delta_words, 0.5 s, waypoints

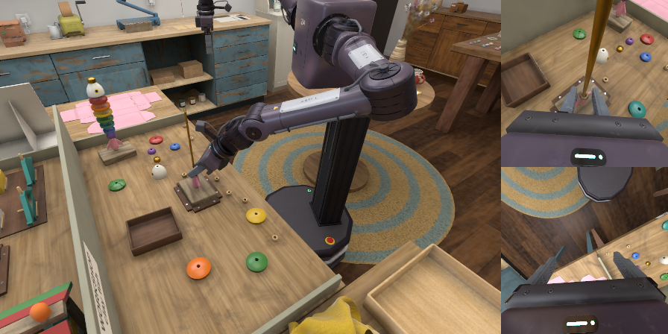R -173 317 1226, -1 100 0, 12 1 -99, 110. L -169 529 663, -69 71 16, 23 0 97, 29. Camera 626, 0 61 79, 100 0 0

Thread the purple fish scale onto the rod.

R left 1 tipaway 0 L right 31 up 14 near 4 open 19
